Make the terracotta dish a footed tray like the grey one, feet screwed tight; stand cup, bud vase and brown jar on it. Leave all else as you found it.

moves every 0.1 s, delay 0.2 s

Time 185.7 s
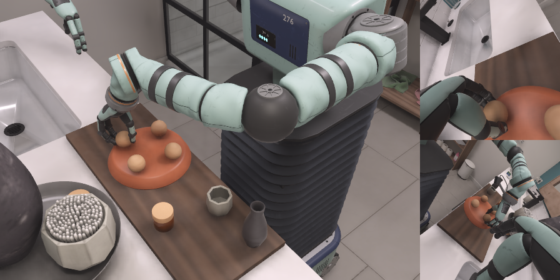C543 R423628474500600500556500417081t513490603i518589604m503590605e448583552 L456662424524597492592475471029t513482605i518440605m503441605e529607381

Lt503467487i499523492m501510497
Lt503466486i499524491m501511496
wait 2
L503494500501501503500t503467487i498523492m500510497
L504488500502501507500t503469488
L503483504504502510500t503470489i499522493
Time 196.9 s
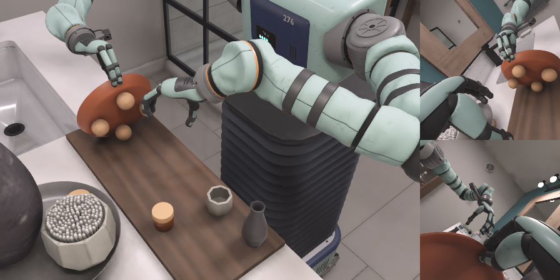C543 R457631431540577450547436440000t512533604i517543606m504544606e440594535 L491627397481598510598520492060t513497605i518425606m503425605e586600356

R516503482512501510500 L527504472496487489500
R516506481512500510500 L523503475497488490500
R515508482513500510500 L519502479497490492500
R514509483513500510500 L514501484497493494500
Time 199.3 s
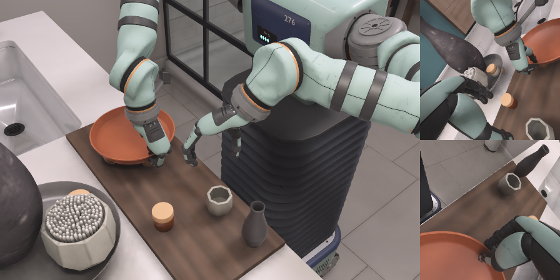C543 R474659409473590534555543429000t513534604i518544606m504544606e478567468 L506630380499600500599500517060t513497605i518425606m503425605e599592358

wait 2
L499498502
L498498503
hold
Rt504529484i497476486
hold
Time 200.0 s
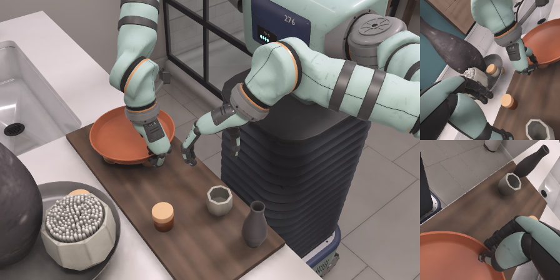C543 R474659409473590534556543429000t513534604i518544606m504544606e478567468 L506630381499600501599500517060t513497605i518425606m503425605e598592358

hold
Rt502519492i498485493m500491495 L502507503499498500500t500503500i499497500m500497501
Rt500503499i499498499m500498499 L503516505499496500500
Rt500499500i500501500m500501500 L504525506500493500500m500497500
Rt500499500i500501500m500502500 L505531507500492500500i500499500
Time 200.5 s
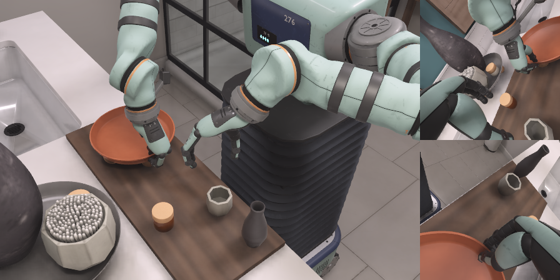C543 R474659409473590534556543429000t513532604i518544606m504545606e478567468 L506634381499600500598501520064t513499605i518423606m503423606e598593358

Rt500499500i500501500m500502500 L506532507500492500500
R501497501m500500499 L506529507500492500500
R503489498t500495499i500506499m500505499 L505522506500493500500
R504479497t500489500i500513499m500510500 L503514504500496500500
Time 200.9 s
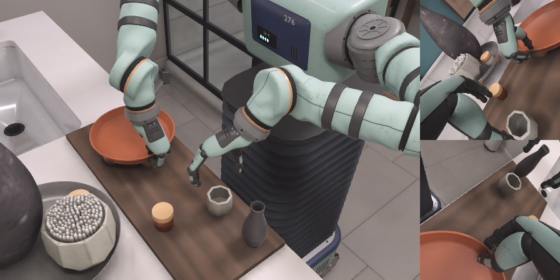C543 R474659409473590534556543429003t513531604i518546606m504547606e478567468 L509649384499600500595500532066t513500605i517422606m503421605e597599357

R500471504499500499500t500485500i500516499m500513500 L502506503
R492468514497501498500t500485501i500515500m500514500
R480474527495501496500t500491500 L500499502
R472482537494501495500t500496500
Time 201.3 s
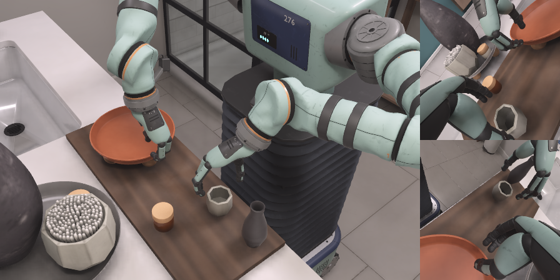C543 R474648410475591532556541428031t513517604i518562605m504560606e478560473 L510653384499600500593501536066t513500605i517422606m503421605e597601356

R469486542494501496500e465493548
R468486542495501496500m499501500e465499551
R469487542495502495500e468504553 L501498501500499500500
R470487542495502495500e470510555 L501498501
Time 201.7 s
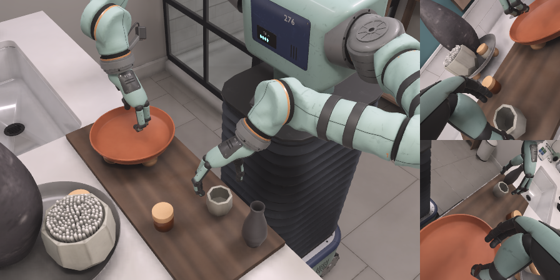C543 R459641429482596522557528423040t513513604i518566605m504565605e463555494 L509653384499600500593500536066t513500605i517422606m503421605e597601356

R469487542494501496500e475513555
R469487542494501496500e481516553
R469487542495501496500e486518551
R469487542495501496500
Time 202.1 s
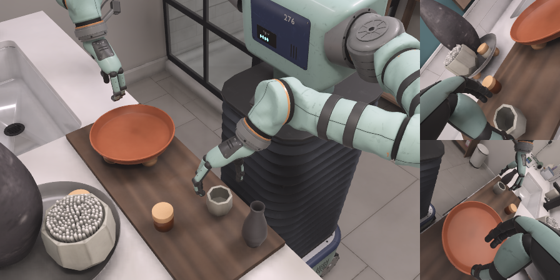C543 R445636446490599513557517420040t513513604i518566605m503566605e452560520 L509653384499600500593500536066t513500605i517422606m503421605e597601356

R469487541495501495500
R470487540495501495500e497518538
R472488537495501496500
R476489533496501497500
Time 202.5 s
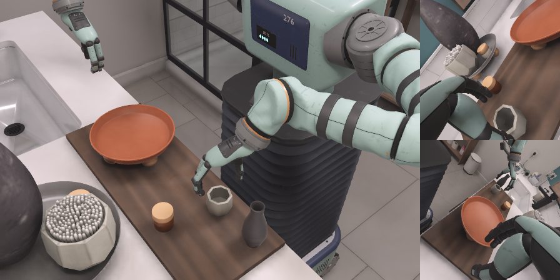C543 R433631461496600506557507418040t513513604i518566605m503566605e450567540 L509653384499600500593500536066t513500605i517422606m503421605e597601356

R482492525497501498500
R487494517498501498500
R494496509
hold
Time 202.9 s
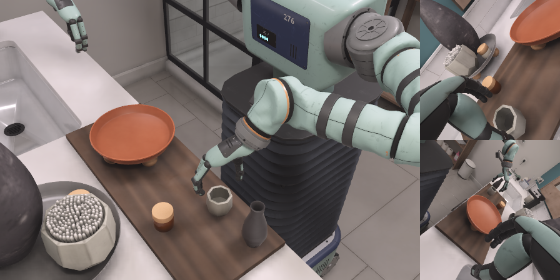C543 R424628473500600500556499417040t513513604i518566605m503566605e451571549 L509653385500600500593500536066t513500605i517422606m503421605e597601356

hold
hold
hold
hold
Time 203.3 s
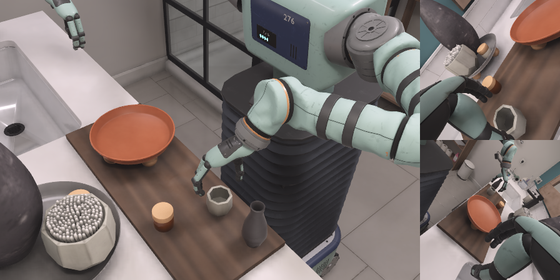C543 R424628473500600500556500417040t513513604i518566605m503566605e451571549 L509653385500600500593500536066t513500605i517422606m503421605e597601356

R500498501 L502499500
hold
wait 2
R501499501 L500506500
L499514499
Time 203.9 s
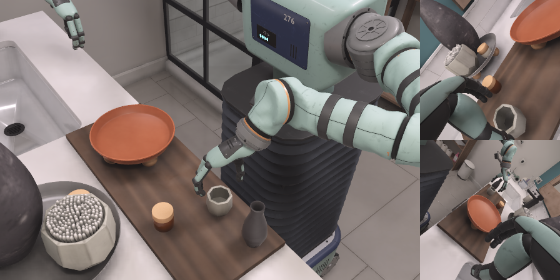C543 R424628473500600500556500417040t513513604i518566605m503566605e451571549 L510653384500600500593500536066t513500605i517422606m503421605e597601356

L500518499
L501519500t500498500i500501500m500503500
L501517500t500493500i500507500m500508500
L501512500t500489500i500511500m500512500
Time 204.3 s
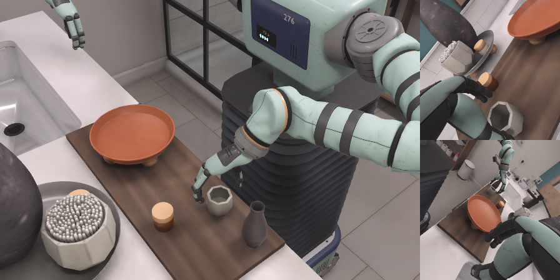C543 R423628474500600500556500417040t513513604i518566605m503566605e451571549 L509660384500600500593500536066t513500605i517422606m503421605e596606356

L501506501t500489500i500510500m500512500
Lt500491500i500505500m500505500
Lt500497500i500505500m500504500
Li500502499m500502499
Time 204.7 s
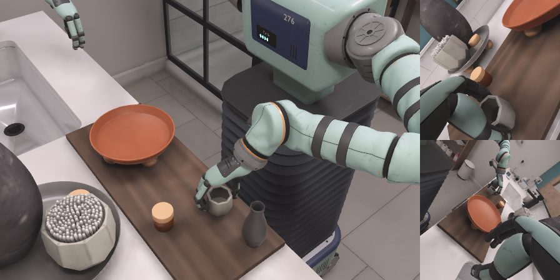C543 R424628474500600500556500417040t513513604i518566605m503566605e451571549 L509664384500600500593500536044t513490605i517432606m503433605e596609356

Lt500490499i500507499m500505499
Lt501481496i500510498m501507498
L501497500t501480496i500511498
L500488501t501479496i500513498m501510498
L498479504
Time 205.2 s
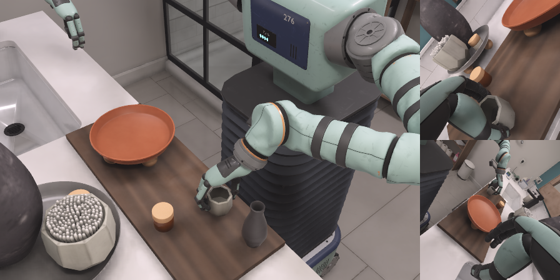C543 R423628473500600500556500417040t513513604i518566605m503566605e451571549 L509664384500600500593500536040t513487604i518435605m504434605e596608356

L488475515
L478476526
L472480533t501481496i499512498m500509498
L469483537t501482497i499511498
